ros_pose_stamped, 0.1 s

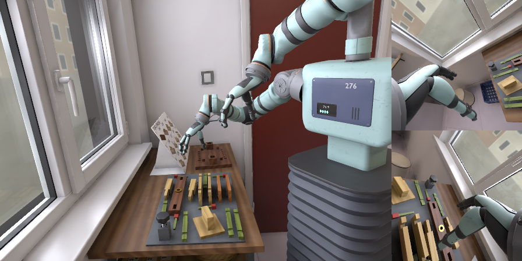R 400 -385 222, 3 0 -100, 100 7 3, 81, tips 13 -10 103, 18 89 104, 3 90 105. L 400 -64 403, 0 0 -100, -100 0 0, 81, tips 13 10 103, 18 -89 104, 3 -90 105. Base. Camera 772 461 557, -40 -88 -27, -90 43 -8
right_pose: {position: {x: 0.4002, y: -0.3850, z: 0.2222}, orientation: {x: 0.684, y: 0.730, z: 0.013, w: 0.011}}
right_gripper: {position: 0.0806}
right_thumb: {thumb_x: 0.0126, thumb_y: -0.0103, thumb_z: 0.1033}
right_index: {index_x: 0.0178, index_y: 0.0890, index_z: 0.1043}
right_middle: {middle_x: 0.0034, middle_y: 0.0896, middle_z: 0.1053}
left_pose: {position: {x: 0.4005, y: -0.0640, z: 0.4030}, orientation: {x: -0.707, y: 0.707, z: 0.000, w: 0.001}}
left_gripper: {position: 0.0806}
left_thumb: {thumb_x: 0.0127, thumb_y: 0.0103, thumb_z: 0.1033}
left_index: {index_x: 0.0178, index_y: -0.0890, index_z: 0.1043}
left_middle: {middle_x: 0.0034, middle_y: -0.0895, middle_z: 0.1052}
base: {forward: 0.0000, left: 0.0000, turn_left: 0.000}

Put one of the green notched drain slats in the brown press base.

right_pose: {position: {x: 0.3667, y: -0.4331, z: 0.1914}, orientation: {x: 0.770, y: 0.638, z: 0.008, w: -0.003}}
left_pose: {position: {x: 0.4007, y: -0.0639, z: 0.4033}, orientation: {x: -0.707, y: 0.707, z: 0.000, w: 0.001}}
